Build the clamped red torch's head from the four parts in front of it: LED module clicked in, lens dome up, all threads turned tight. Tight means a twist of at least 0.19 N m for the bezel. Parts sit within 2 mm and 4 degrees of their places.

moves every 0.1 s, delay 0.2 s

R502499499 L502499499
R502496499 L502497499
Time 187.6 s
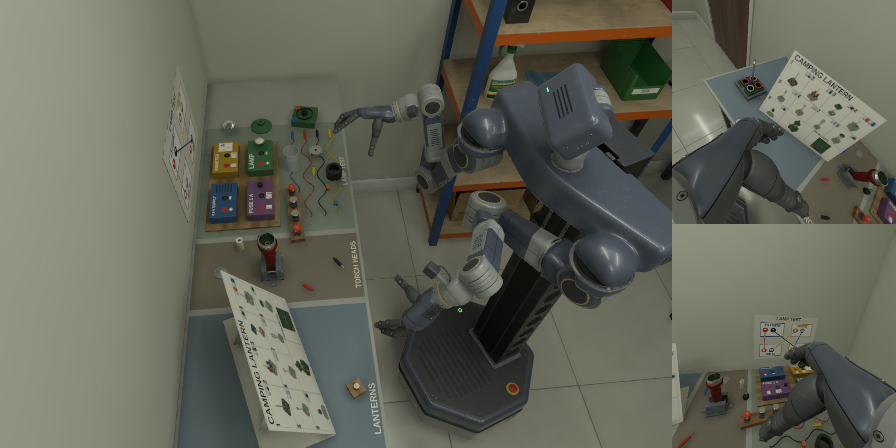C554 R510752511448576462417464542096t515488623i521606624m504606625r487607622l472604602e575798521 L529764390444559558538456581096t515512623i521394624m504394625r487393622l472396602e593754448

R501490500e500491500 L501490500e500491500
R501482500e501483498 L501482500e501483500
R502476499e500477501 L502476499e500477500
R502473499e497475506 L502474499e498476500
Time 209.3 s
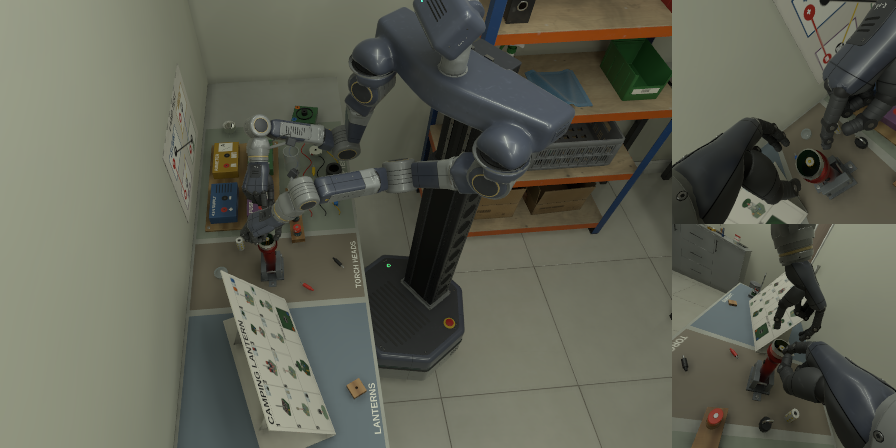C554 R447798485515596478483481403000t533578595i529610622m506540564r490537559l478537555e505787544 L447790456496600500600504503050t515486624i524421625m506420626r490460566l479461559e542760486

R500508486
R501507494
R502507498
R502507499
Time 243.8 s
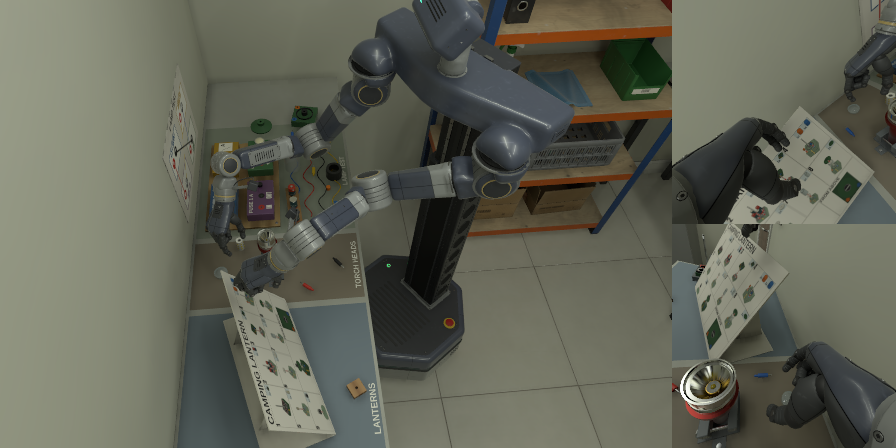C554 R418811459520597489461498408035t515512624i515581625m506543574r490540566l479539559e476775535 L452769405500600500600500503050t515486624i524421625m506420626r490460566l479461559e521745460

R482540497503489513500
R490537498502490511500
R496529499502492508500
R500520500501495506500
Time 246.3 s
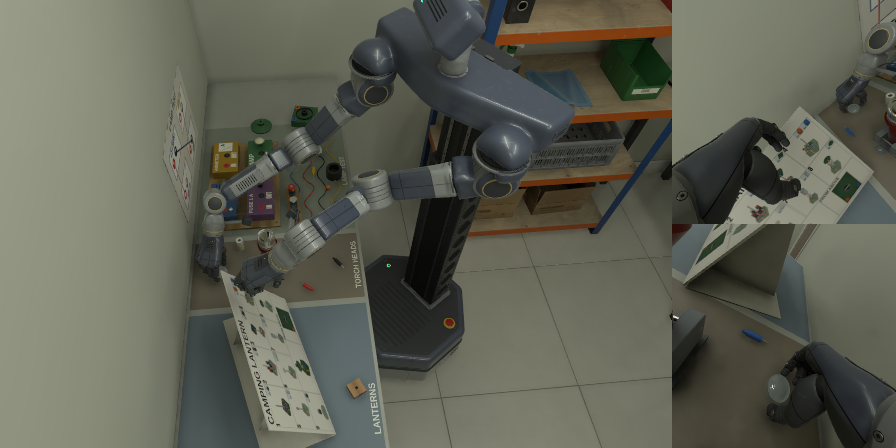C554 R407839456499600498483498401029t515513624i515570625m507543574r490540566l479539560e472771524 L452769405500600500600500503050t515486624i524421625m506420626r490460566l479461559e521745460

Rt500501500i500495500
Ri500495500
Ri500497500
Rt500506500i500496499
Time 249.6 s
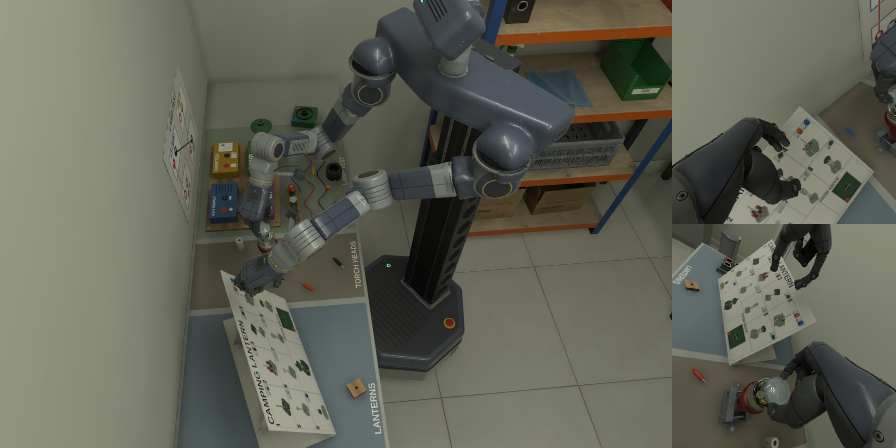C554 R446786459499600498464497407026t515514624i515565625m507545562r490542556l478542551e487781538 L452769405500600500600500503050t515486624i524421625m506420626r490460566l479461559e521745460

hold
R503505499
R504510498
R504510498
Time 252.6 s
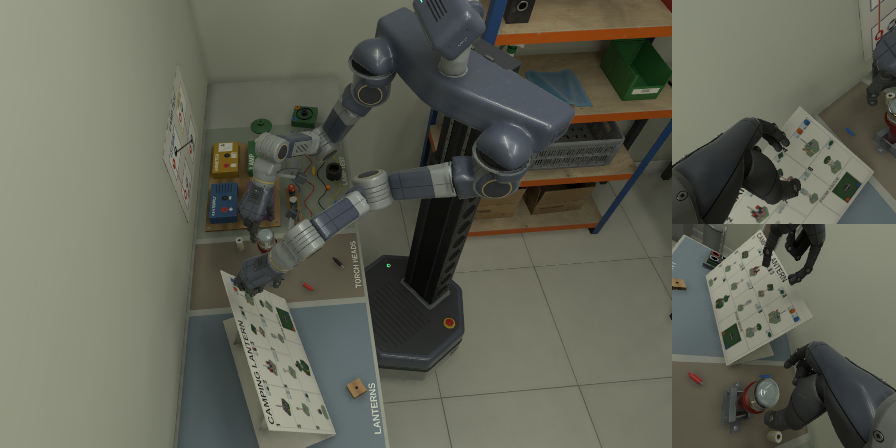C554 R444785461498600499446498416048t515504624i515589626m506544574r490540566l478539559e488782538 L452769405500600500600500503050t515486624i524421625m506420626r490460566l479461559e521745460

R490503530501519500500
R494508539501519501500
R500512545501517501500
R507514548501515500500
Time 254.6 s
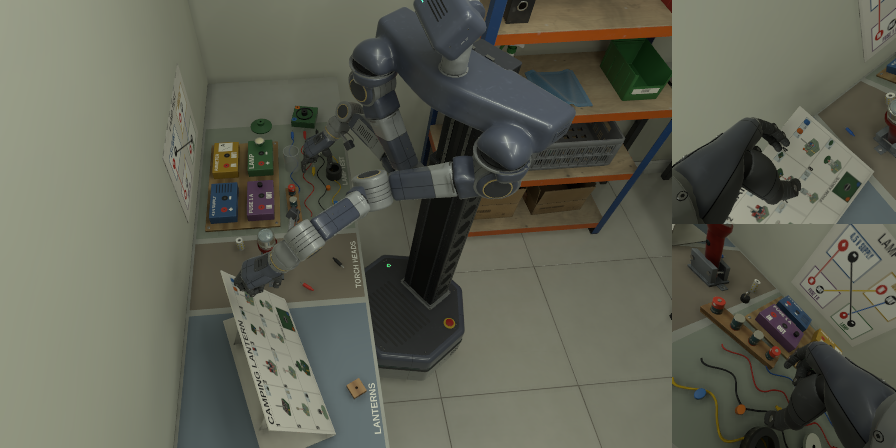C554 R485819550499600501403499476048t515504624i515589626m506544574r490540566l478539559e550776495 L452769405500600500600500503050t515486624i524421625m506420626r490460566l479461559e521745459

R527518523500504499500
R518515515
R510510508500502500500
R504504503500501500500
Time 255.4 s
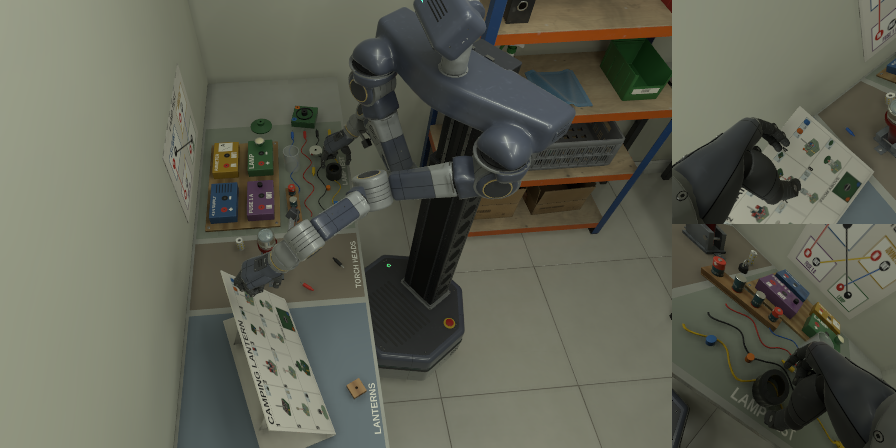C554 R497828561500600500402500482048t515504624i515589626m506544574r490540566l478539559e548778498 L452769405500600500600500503050t515486624i524421625m506420626r490460566l479461559e521745459

R497511500
R500511500
R501510500500500500500
R501509500
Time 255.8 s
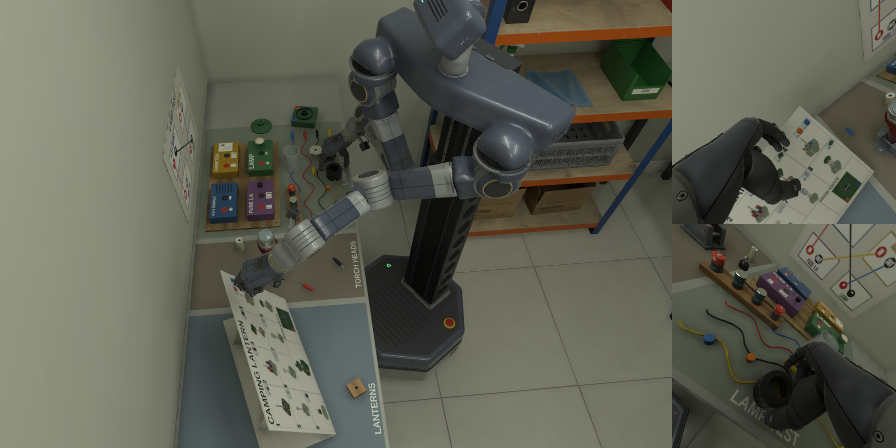C554 R496833560500600500402500482048t515504624i515589626m506544574r490540566l478539559e549779499 L452769405500600500600500503050t515486624i524421625m506420626r490460566l479461559e521745459

R501505500
R501502500
hold
hold
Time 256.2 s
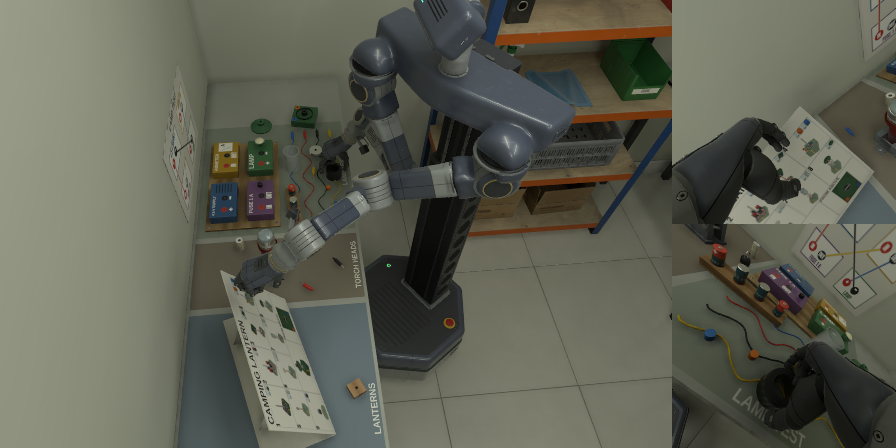C554 R496835560500600500402500482048t515504624i515589626m506544574r490540566l478539559e549779499 L452769405500600500600500503050t515486624i524421625m506420626r490460566l479461559e521745459

Rt500504500i500498500
Ri500497500
R501499501t500504500
Rt500504500i500497500
Rt500504500i500497500
Rt500504500i500497500
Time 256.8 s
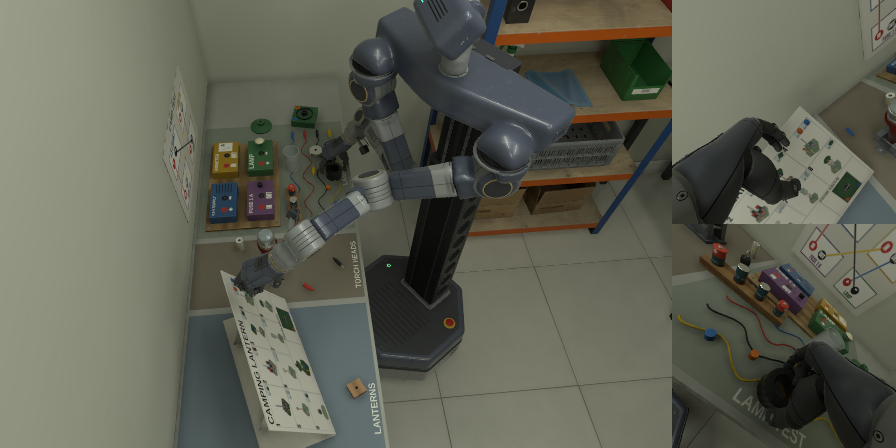C554 R496835561500600500402500482042t515508624i515586626m506544574r490540566l478539559e549779499 L452769405500600500600500503050t515486624i524421625m506420626r490460566l479461559e521745459

Rt500504500i500497500
Ri500496500
Rt500498500i500501500
Rt501505500i501495500r500500499
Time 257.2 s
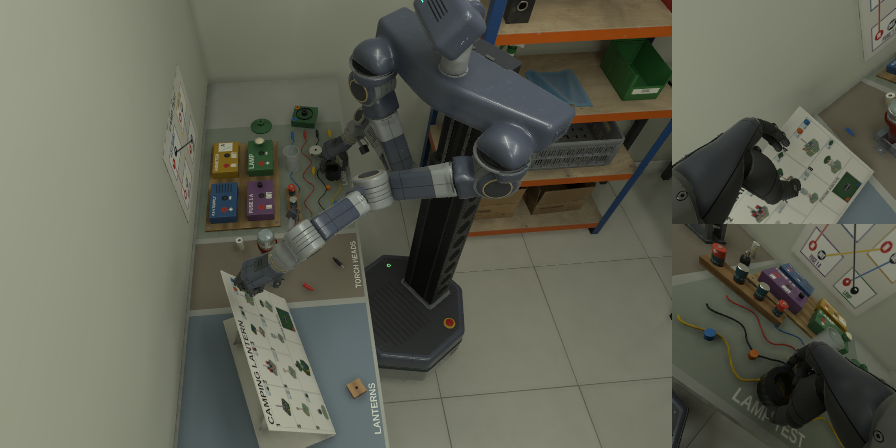C554 R496835561500600500402500482036t515512625i515583626m506544574r490540565l478539559e549779499 L452769405500600500600500503050t515486624i524421625m506420626r490460566l479461559e521745459

Rt501512499i501489499m500500497r500500497l501500498
Rt501518498i501483498
Ri501484498m500500497r500500497l501501497
Rt501518497i502482497m500500497r500500497
Rm501500497r500500497l501500498
Rm501500497r500500497l500500498
Ri501482498m500500497r500500497l500500498
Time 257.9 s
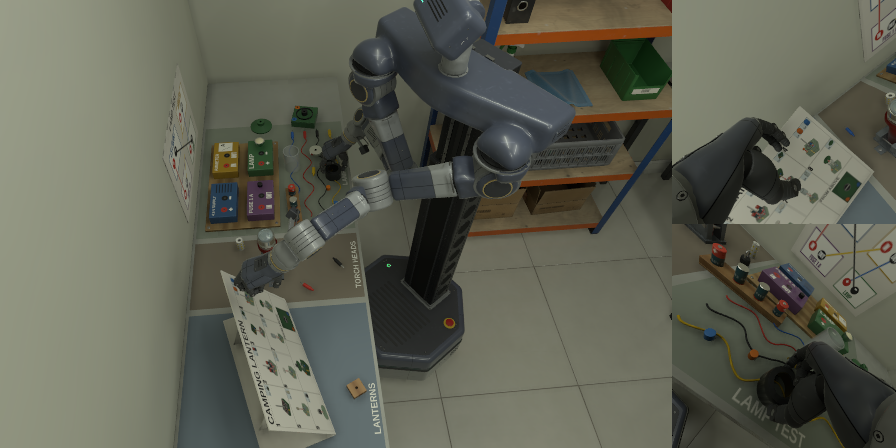C554 R496835561500600500402500482034t515513624i515581625m506544569r490540561l479540556e549779499 L452769405500600500600500503050t515486624i524421625m506420626r490460566l479461559e521745459

R501498500
R501492500m500500497r500501498l500501498
R500485499501500500500
R494478494505501501500
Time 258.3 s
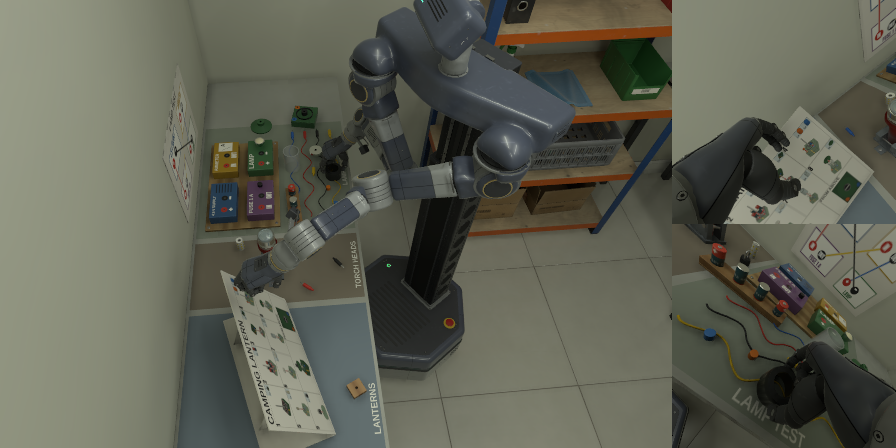C554 R496834561500600500402500482034t515513624i515582625m506544566r490540558l479540553e549779499 L452769405500600500600500503050t515486624i524421625m506420626r490460566l479461559e521745459

R485474487508501502500m500501498r500501499l500501498
R475473479509500502500e513483482
R467474472509498502500e513484486
R463476469508496502500r499501499e513488494
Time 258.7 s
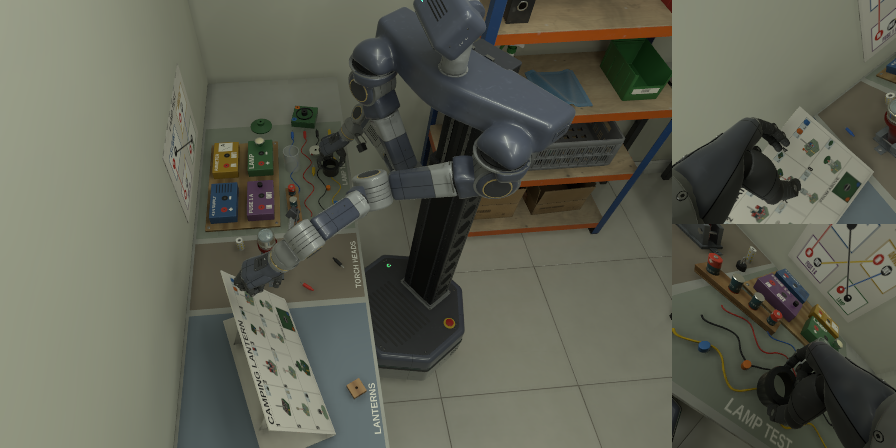C554 R489823555498599510402500482035t515513624i515581625m507545563r490541557l478542551e554773493 L453769405500600500600500503050t515486624i524421625m506420626r490460566l479461559e521745459

R463478468506494502500e509495502
R463479467505493502500e504502507
R464480465504492502500e499507512
R465480464503491501500e494513517
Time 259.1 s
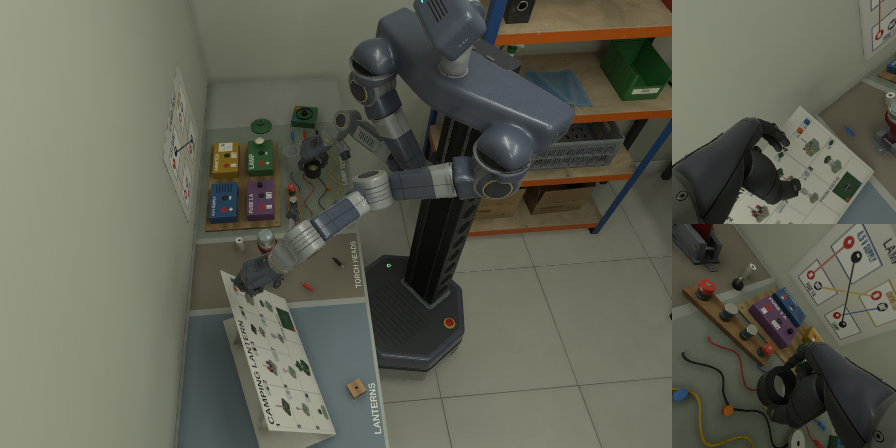C554 R474815543496598520403500476035t515513624i515582625m506545563r490542556l478542551e558771493 L452769405500600500600500503050t515486624i524421625m506420626r490460566l479461559e521745460

R466480463503490501500e488518522
R467481462502489502500e482523527
R468481461501488502500e474527533
R470480459501486502500e465528541
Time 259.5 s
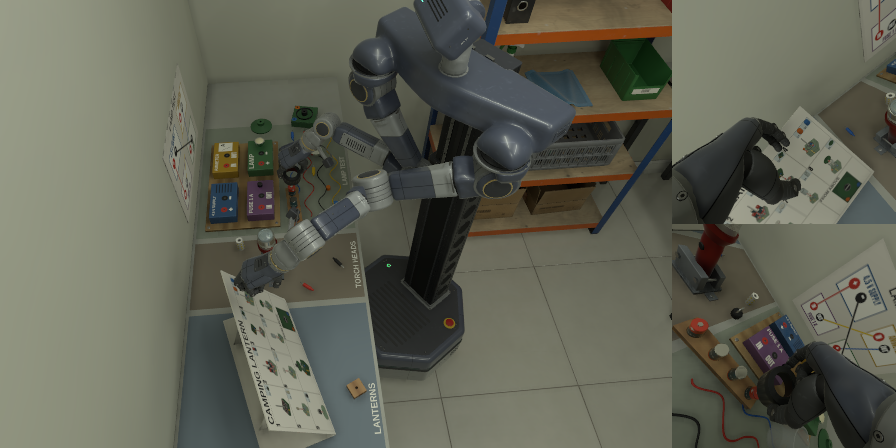C554 R456805525490597524408500460035t515513624i515582625m506545563r490542556l478542551e553778502 L452769405500600500600500503050t515486624i524421625m506420626r490460566l479461559e521745460

R473480459501484501500e455526551
R478481461500483501500
R482483464500483500500
R485483464499483500500
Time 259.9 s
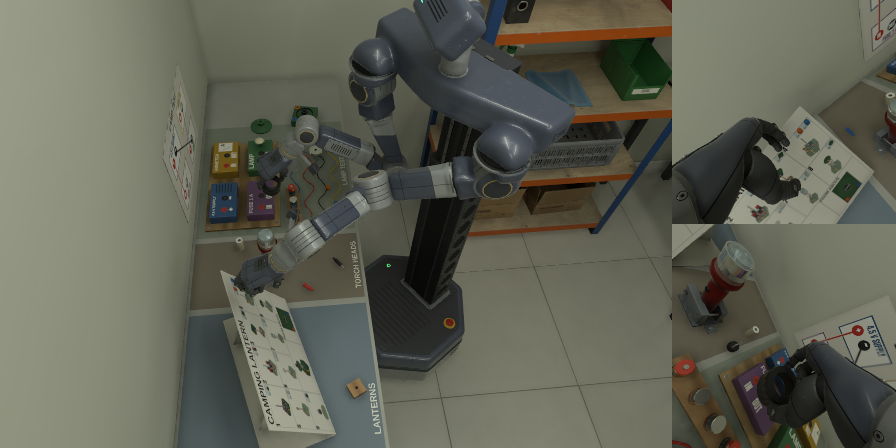C554 R444797509484596524418500443035t515513624i515582625m506545563r490542556l478542551e534789524 L452769405500600500600500503050t515486624i524421625m506420626r490460566l479461559e521745460

R488483465499482500500e437491548
R492483466498480499500e445487529
R495484468498480499500e453485518
R498485471498481499500e461485511
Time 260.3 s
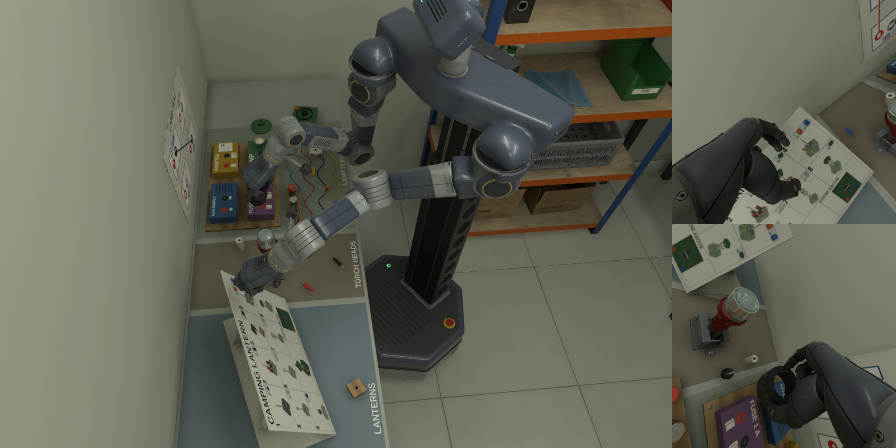C554 R437790494479596519436501424035t515513624i515582625m506545563r490542556l478542551e506787546 L452769405500600500600500503050t515486624i524421625m506420626r490460566l479461559e521745460

R500486474498481499500e467486506
R502488477498481499500e471487504
R503489478498481498500e475487502
R505490480498481498500t500518498r500501499e477487500
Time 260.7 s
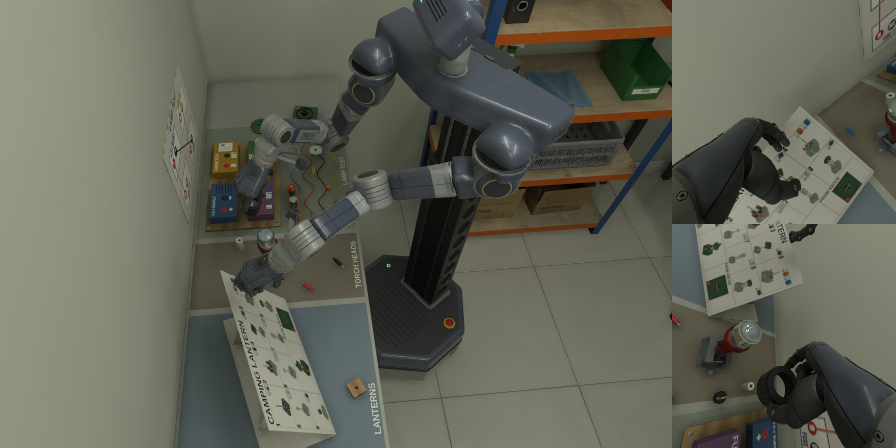C554 R436784480476597510464501407035t515513624i515582625m506545563r490542556l478542551e490780549 L452769405500600500600500503050t515486624i524421625m506420626r490460566l479461559e521745460

R506491482499481498500
R507492484499481498500
R508492485499481498500
R508493486500482497500
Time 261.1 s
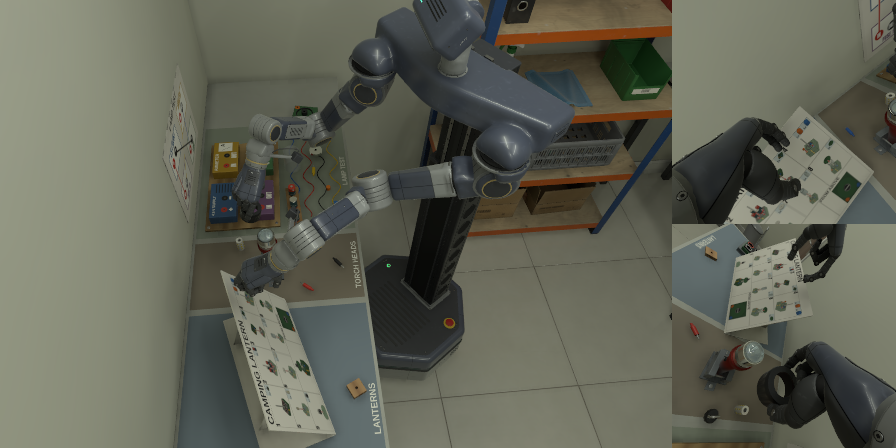C554 R438781472477597503489501401035t515513624i515581625m506545563r490543556l478542551e481775549 L452769405500600500600500503050t515486624i524421625m506420626r490460566l479461559e521745460

R508494487500482497500
R509495489500481497500
R509496490500481497500
R509497491500482497500
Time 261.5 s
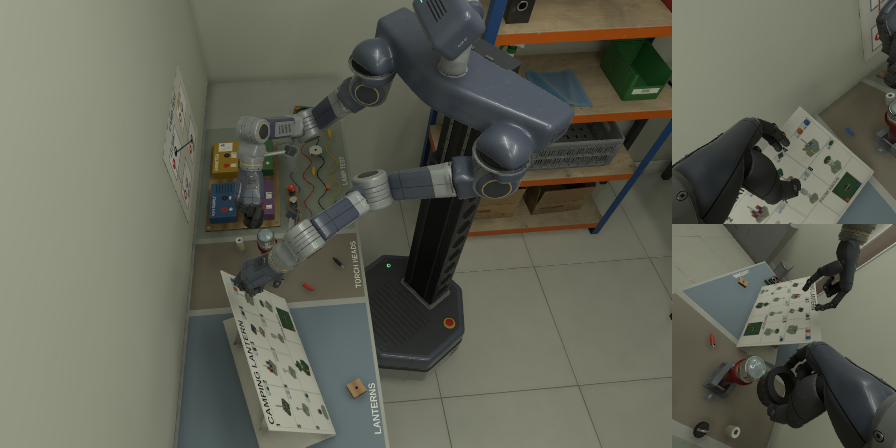C554 R442778465482598497521500402035t515513624i515581625m506545563r490543556l478542550e474770547 L452769405500600500600500503050t515486624i524421625m506420626r490460566l479461559e521745460

R509498491501482497500
R509498492502482497500
R509499493501482497500
R508500495501482498500
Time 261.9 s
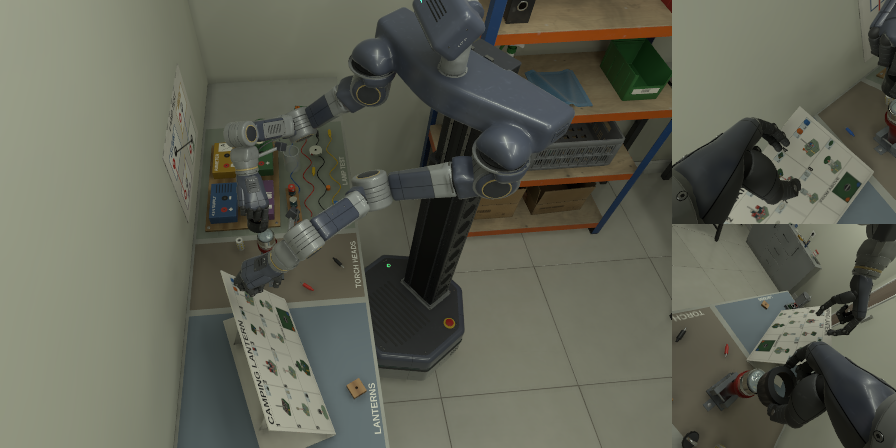C554 R445778462488599494545500411035t515513624i515581625m506545563r490543556l478542550e468765542 L452769405500600500600500503050t515486624i524421625m506420626r490460566l479461559e521745460

R507500495502482498500
R507501495503481497500
R507502496503481497500e487485487
R506502497502482498500
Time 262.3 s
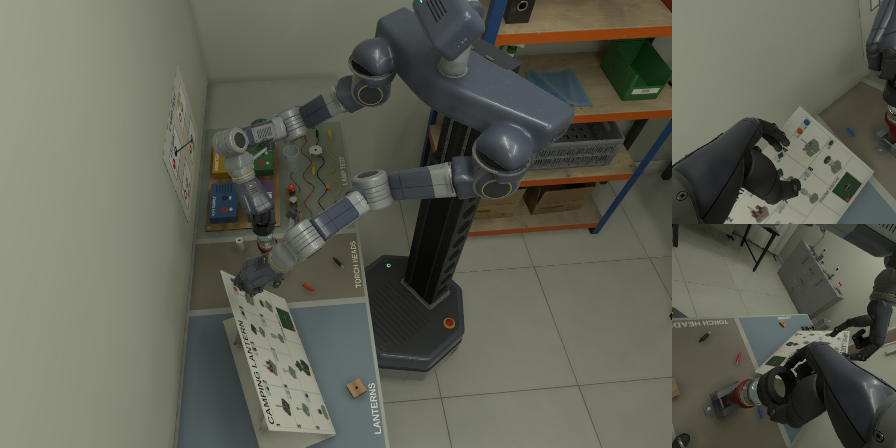C554 R448778459494600494571500429035t515513624i515581625m506545563r490543556l478542550e463761537 L452769405500600500600500503050t515486624i524421625m506420626r490460566l479461559e521745460

R505503498503482498500e489485487
R504503498503483498500e487481488
R503503498503484499500e488479491
R502503499502488499500e490482492
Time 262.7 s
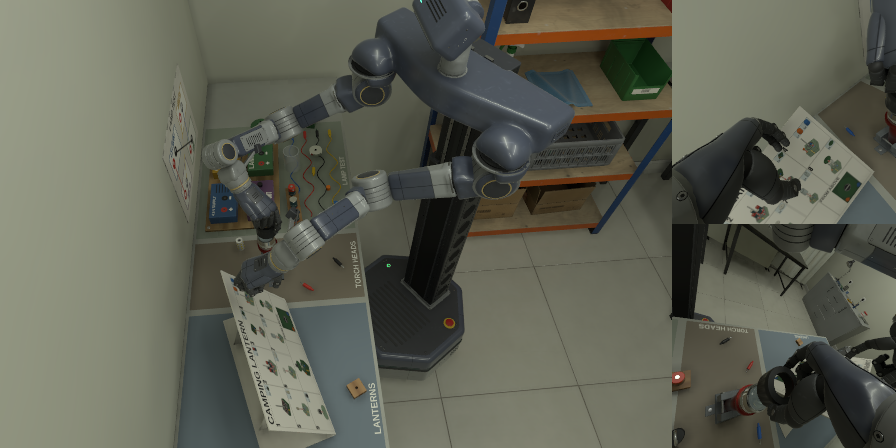C554 R450780458499600498587500451035t515513624i515581625m506545563r490543556l478542550e458754532 L452769405500600500600500503050t515486624i524421625m506420626r490460566l479461559e521745460

R502502500502492499500
R502501500501495500500e496493496
R502500500
hold
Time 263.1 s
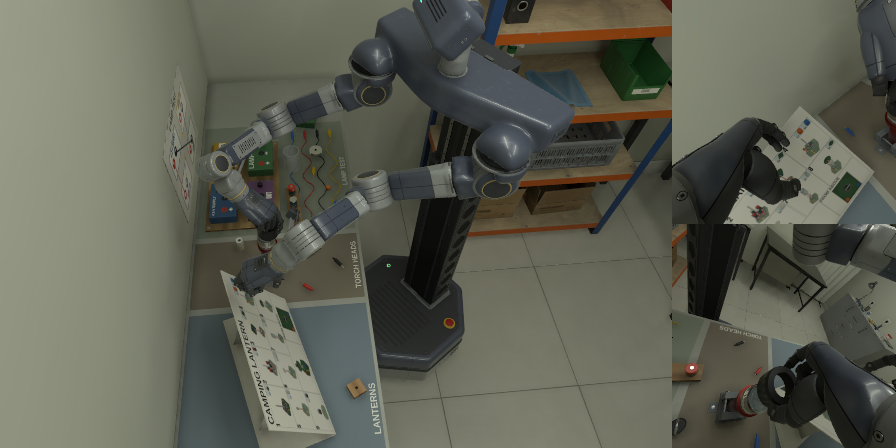C554 R450781458500600500594500465035t515513624i515581625m506545563r490543556l478542550e455748530 L452769405500600500600500503050t515486624i524421625m506420626r490460566l479461559e521745460

hold
R497505504
R493512507
R494515507
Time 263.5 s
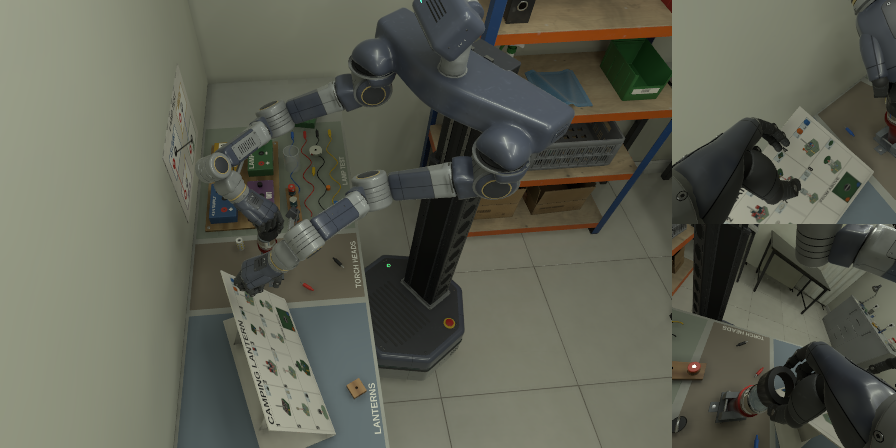C554 R449782459500600500594500465035t515513624i515581625m506545563r490543556l478542550e455748530 L452769405500600500600500503050t515486624i524421625m506420626r490460566l479461559e521745460

R497516504
R500516501
R502515500
R502514500
